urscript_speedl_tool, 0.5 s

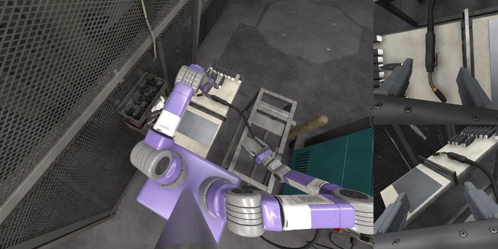R 378 862 217, -48 36 80, 88 14 46, 94. L 181 877 584, 50 86 5, -61 39 -69, 76. Camera 1092, 0 93 36, 100 0 0

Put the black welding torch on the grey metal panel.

speedl(in_tool([0.000, 0.000, 0.000, 0.00, 0.00, 0.00]), a=5) # right
rq_move(0) # right
speedl(in_tool([0.054, -0.107, 0.020, 0.26, 0.17, -0.20]), a=5) # left
rq_move(49) # left
